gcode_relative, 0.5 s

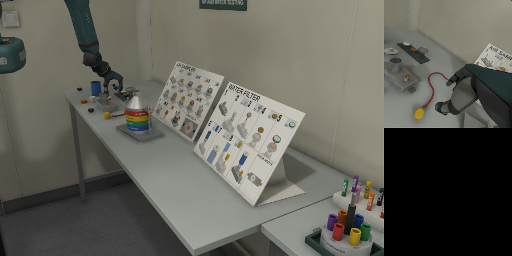R 495 375 987, -4 29 -96, 95 32 6, 32, tips 15 14 124, 15 79 125, 6 43 74. Base. Camera 230 -1242 1412, 36 86 -36, 92 -38 0

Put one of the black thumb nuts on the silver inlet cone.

G91 G1 X-47.0 Y74.6 Z-35.3 A-8.7 B-1.9 C18.2 S32.3
